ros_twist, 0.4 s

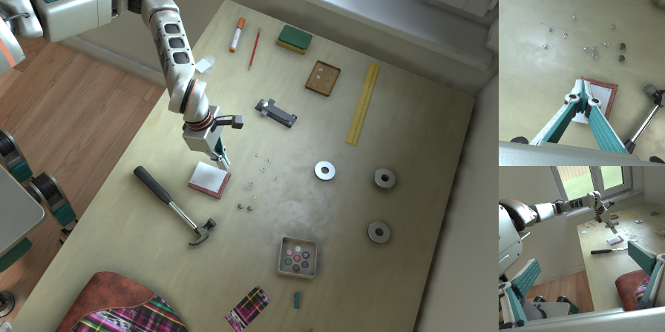R 521 -56 309, -24 96 -15, 97 23 -10, 144. L 568 526 55, 34 13 -93, 39 -92 1, 0. Camera 922 83 1168, -24 39 -89, 74 67 9

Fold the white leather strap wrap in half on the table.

right_twist: {linear: {x: 0.000, y: 0.000, z: 0.000}, angular: {x: 0.00, y: 0.00, z: 0.00}}
right_gripper: {position: 0.144}
left_twist: {linear: {x: 0.029, y: 0.004, z: -0.067}, angular: {x: 0.07, y: 0.04, z: 0.00}}
left_gripper: {position: 0.000}
